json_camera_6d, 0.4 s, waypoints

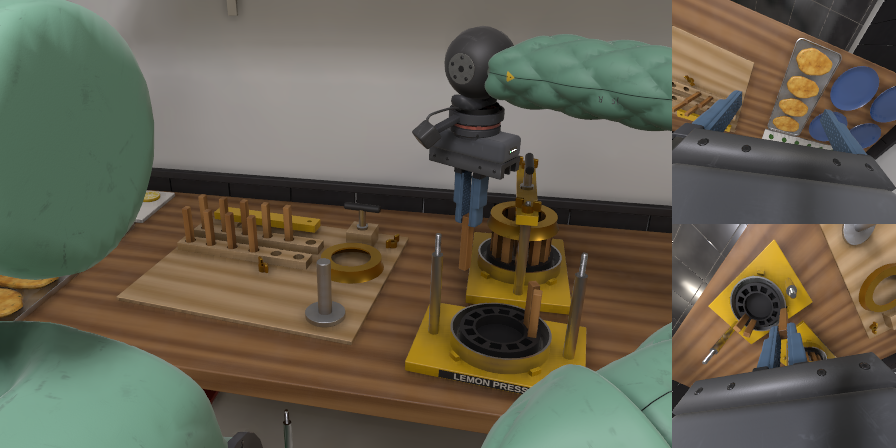R 184 -13 893, 2 90 44, -72 -29 63, 11. L -486 -155 964, 2 90 43, -99 -4 14, 110. Camera 582, -2 -90 -43
{"right": {"position": [0.184, -0.013, 0.893], "rotation": [-0.691, 0.329, -0.643, -0.722, -0.287, 0.629], "gripper": 0.011}, "left": {"position": [-0.486, -0.155, 0.964], "rotation": [-0.146, 0.429, -0.891, -0.989, -0.042, 0.142], "gripper": 0.110}}

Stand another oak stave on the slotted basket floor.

{"right": {"position": [0.250, 0.024, 0.831], "rotation": [-0.765, 0.292, -0.574, -0.644, -0.320, 0.695], "gripper": 0.000}, "left": {"position": [-0.486, -0.155, 0.964], "rotation": [-0.146, 0.430, -0.891, -0.989, -0.043, 0.141], "gripper": 0.110}}
